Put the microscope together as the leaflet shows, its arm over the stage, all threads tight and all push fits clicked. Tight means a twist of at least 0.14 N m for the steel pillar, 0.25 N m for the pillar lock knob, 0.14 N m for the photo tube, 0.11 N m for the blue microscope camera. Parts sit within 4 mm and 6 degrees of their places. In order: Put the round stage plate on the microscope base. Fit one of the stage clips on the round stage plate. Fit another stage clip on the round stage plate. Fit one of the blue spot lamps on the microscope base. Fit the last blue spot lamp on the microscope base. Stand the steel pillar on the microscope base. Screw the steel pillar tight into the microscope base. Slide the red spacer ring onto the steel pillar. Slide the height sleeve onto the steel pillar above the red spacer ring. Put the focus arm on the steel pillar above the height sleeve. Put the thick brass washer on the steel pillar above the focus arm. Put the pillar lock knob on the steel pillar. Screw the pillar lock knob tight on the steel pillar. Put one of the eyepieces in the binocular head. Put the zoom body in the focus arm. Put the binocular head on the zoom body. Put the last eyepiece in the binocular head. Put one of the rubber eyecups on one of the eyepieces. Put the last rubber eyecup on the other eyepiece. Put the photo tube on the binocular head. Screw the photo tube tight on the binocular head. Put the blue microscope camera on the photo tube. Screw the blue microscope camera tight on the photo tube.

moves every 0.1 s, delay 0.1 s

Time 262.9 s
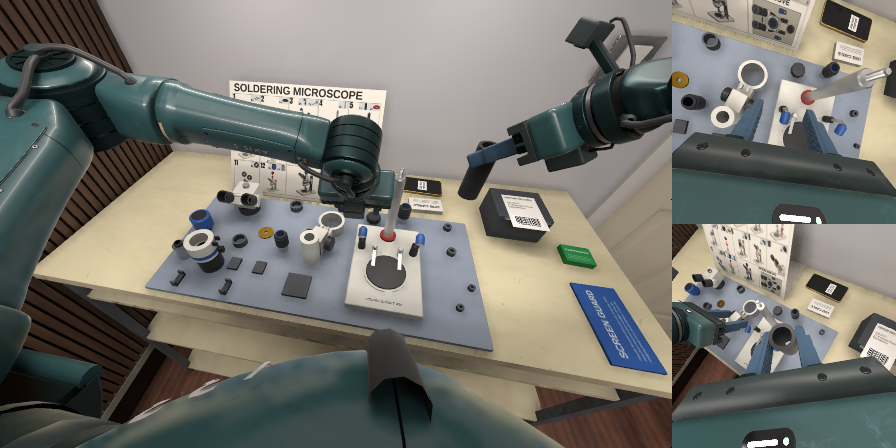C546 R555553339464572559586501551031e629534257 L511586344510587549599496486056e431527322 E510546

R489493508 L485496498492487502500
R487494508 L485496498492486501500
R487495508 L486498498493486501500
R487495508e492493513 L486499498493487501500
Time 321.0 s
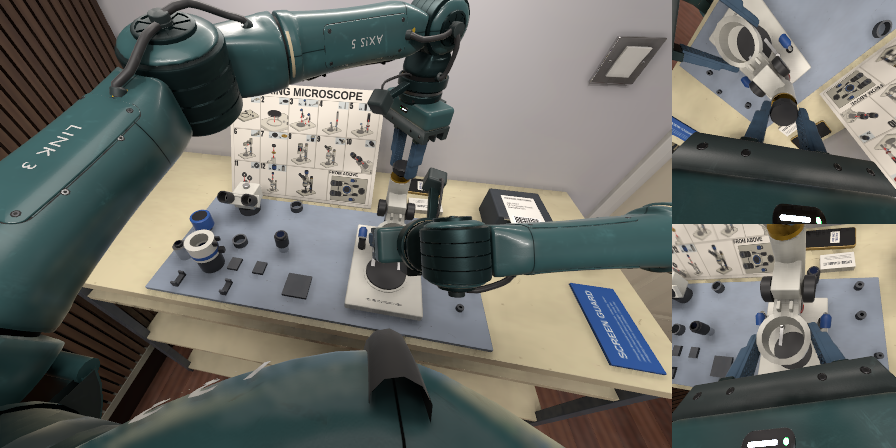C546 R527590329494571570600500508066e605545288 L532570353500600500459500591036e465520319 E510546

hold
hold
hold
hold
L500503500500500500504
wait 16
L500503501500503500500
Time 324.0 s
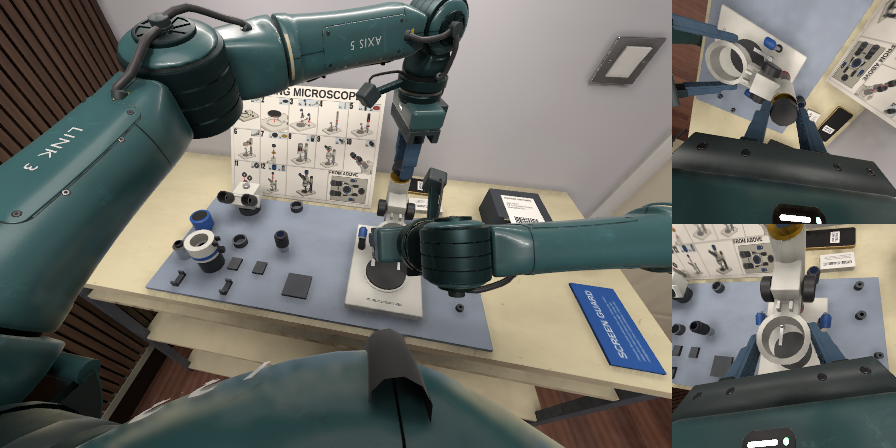C546 R527590330494571571600500508066e605545288 L532570353500600500495500600036e465521319 E510546

L500503500500516500500
L500503501500516500500
L500503501500516501500
L500503501500515501500
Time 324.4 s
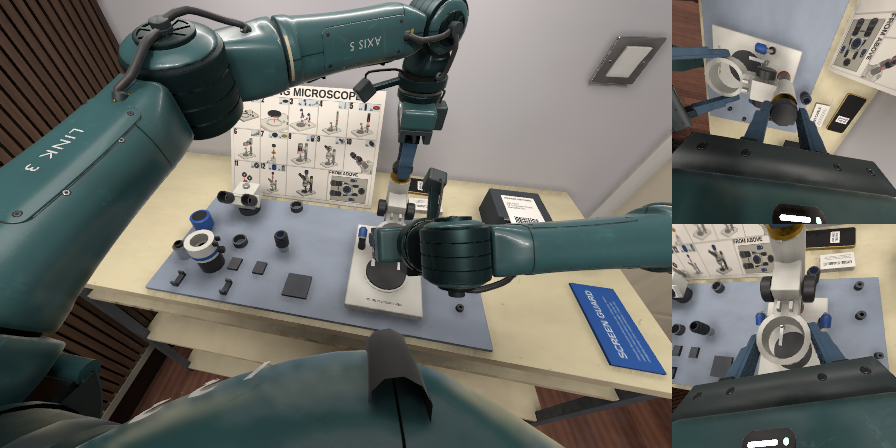C546 R527590329494571571600500508066e605545288 L532570353500600500518500598036e465521319 E510546

L500503500500515500500
L500503500500516500500
L500503500500516500500
L501503500500516500500
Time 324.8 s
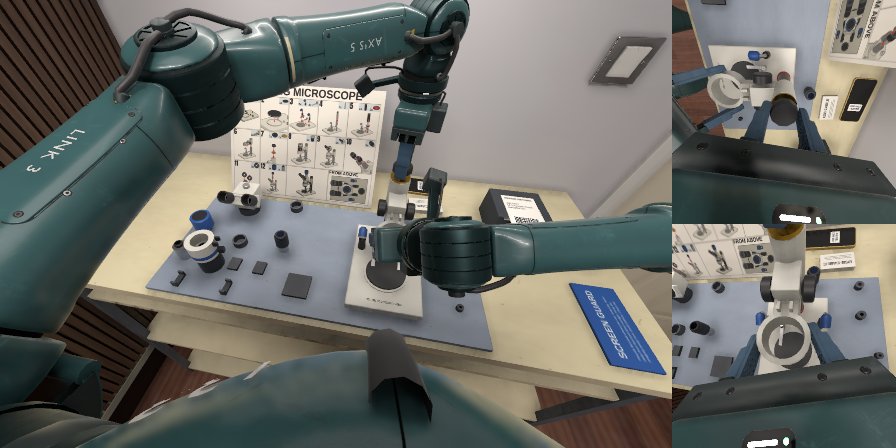C546 R527590329494571570600500508066e605545288 L532570353499600500540500592036e465522319 E510546

L501503501500516500500
L500503501500513500500
L500503500500507500500
hold
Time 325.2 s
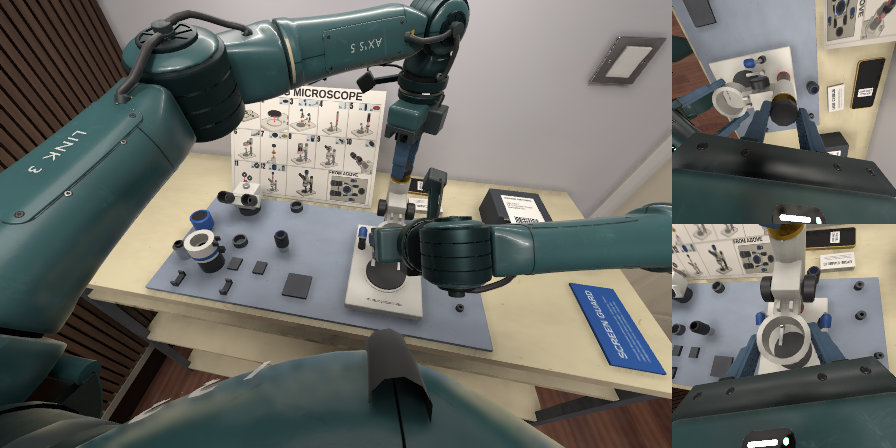C546 R527590330494571571600500508066e605545288 L532570353499600500557500582036e465522320 E510546

hold
L501503501500507500500
L500503501500520500500
L500503500500531500500
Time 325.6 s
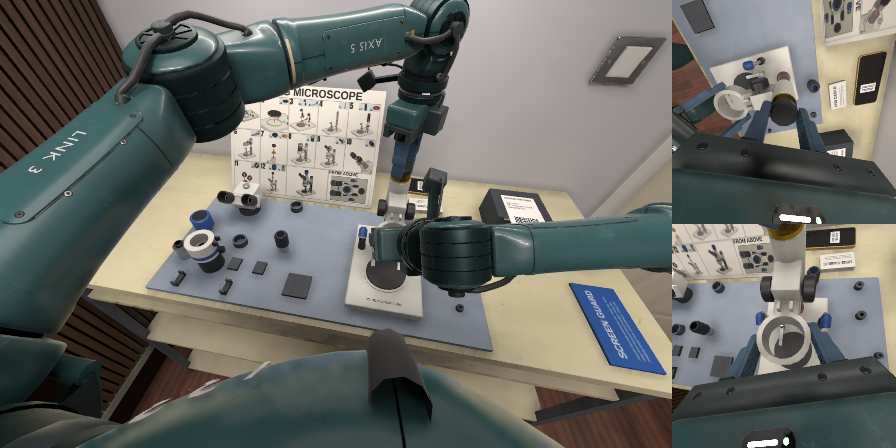C546 R527590329494571571600500508066e605545288 L532570353499600500564500577036e465522320 E510546

L500503500500535500500
L500503500500536500500
L500503500500535500500
L500503500500535501500
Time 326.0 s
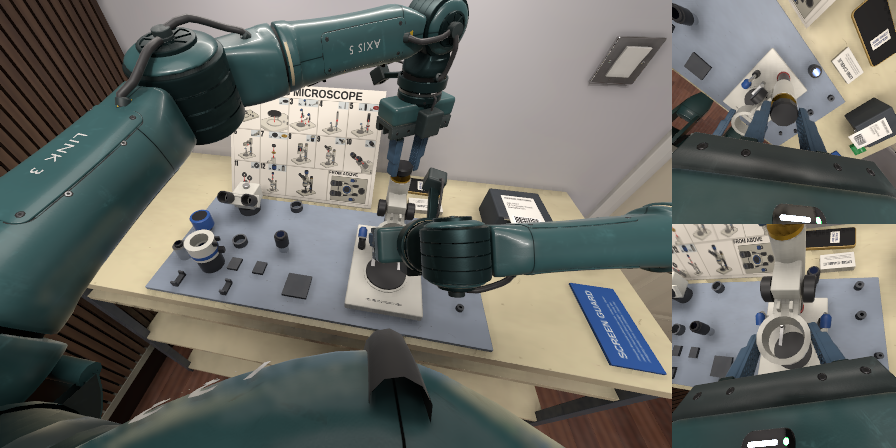C546 R527590329494571570600500508066e605545288 L532570353500600501593500536036e465523320 E510546

L500503500500536501500
L500503500499536500500
L500503500499536501500
L500503500500535501500
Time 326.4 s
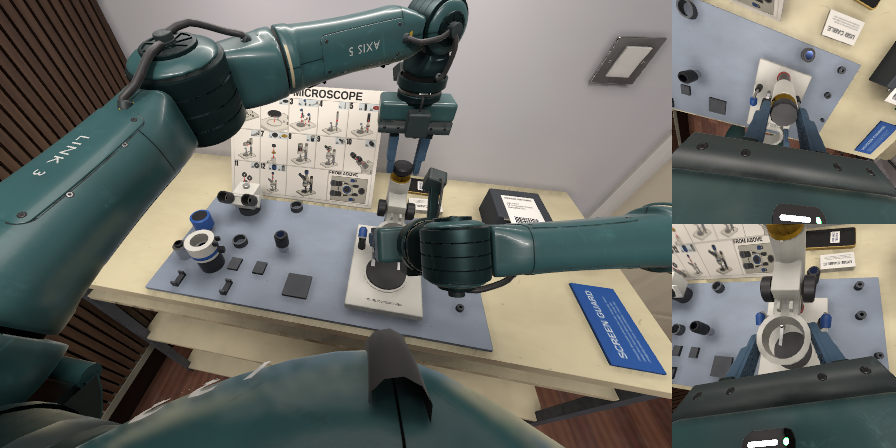C546 R527590329494571570600500508066e605545288 L532570353500600501599500484036e465524320 E510546

L500502500500535500500
L500502501500529500500
L500502500500516501500
hold
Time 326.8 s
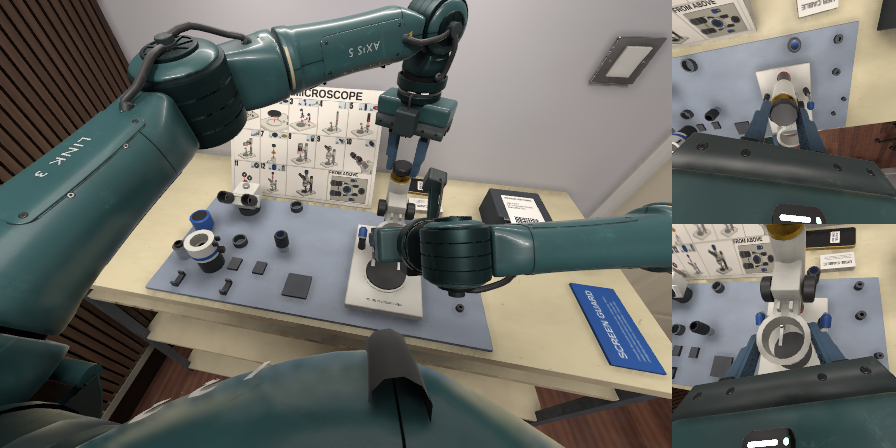C546 R527590329494571570600500508066e605545288 L532570353500600501582500443036e465525320 E510546

hold
L500500500500500500519
hold
hold
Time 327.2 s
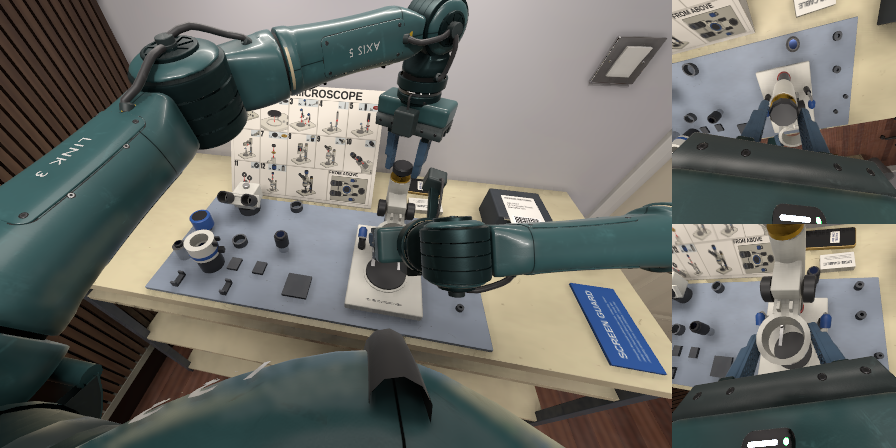C546 R527590329494571570600500508066e605545288 L532570353500600501581500442046e465525320 E510546

hold
hold
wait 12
L500500500500494500500
L500500500500482500500
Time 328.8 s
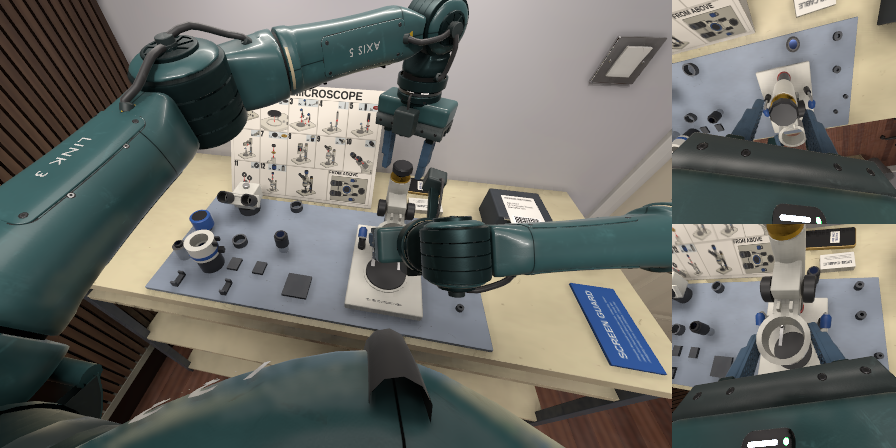C546 R527590329494571570600500508066e605545288 L532570353500600501581501442055e465524320 E510546

L500500500500473500500
L500500500500469500500
L500500501500469500500
L500500501500469500500
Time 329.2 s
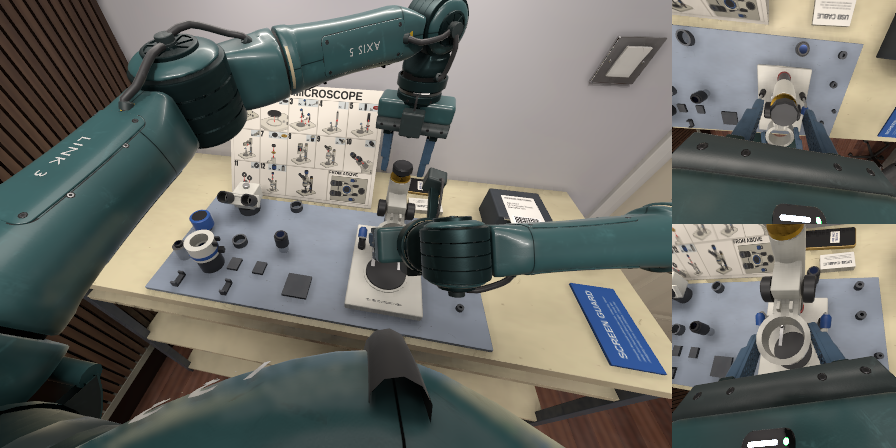C546 R527590329494571570600500508066e605545288 L532570353499600501596501473055e465524320 E510546

L501500500500469500500
L501500499500469500500
L500500499500470500500
L500500500500470500500
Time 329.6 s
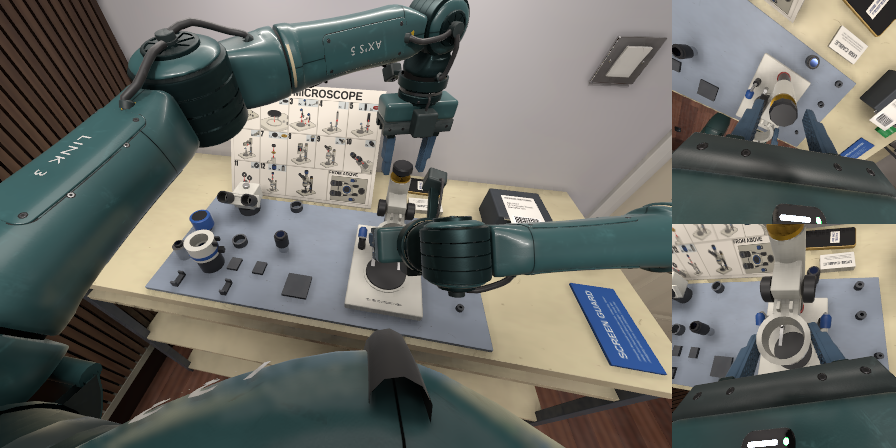C546 R527590329494571570600500508066e605545288 L532570353499600500598501520055e465524320 E510546

L500500500500469500500
L500501500500469500500
L500500500501469500500
L500500500501469500500
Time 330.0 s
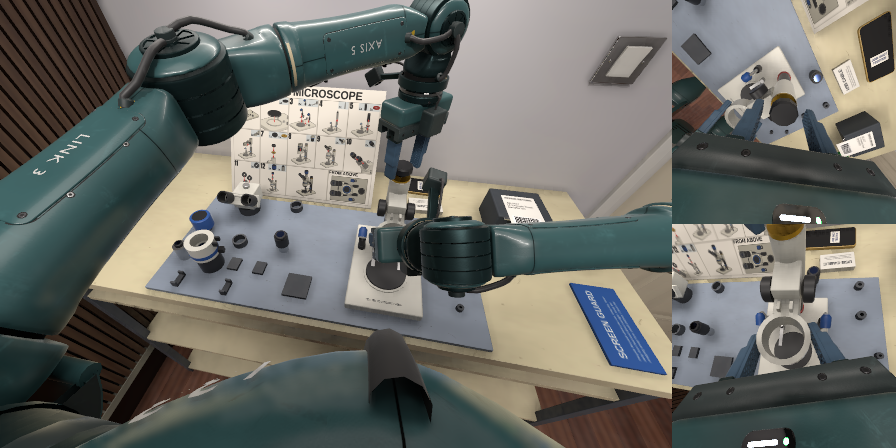C546 R527590329494571570600500508066e605545288 L532570353499600500579501561055e465523320 E510546

L500500500500469499500
L500500500500469499500
L500500500500469500500
L500500500500470500500
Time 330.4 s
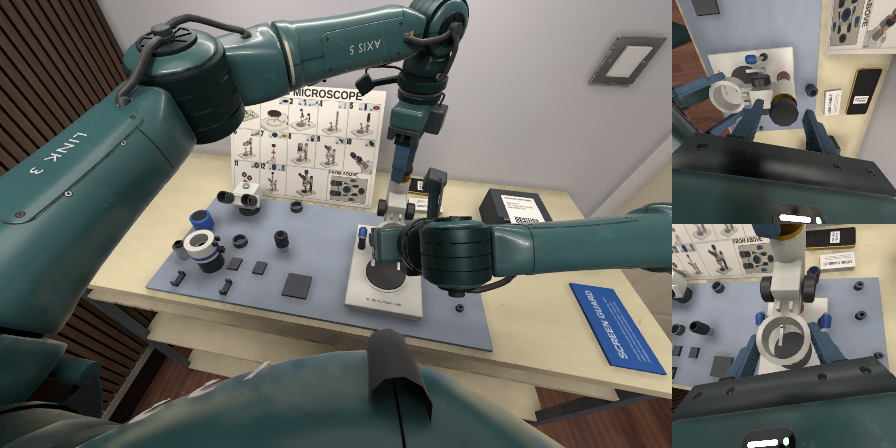C546 R527590329494571570600500508066e605545288 L532570353500600500543500590055e465523320 E510546

L500500500500470500500
L499500500500469500500
L500500500500469500500
L500500500500469500500
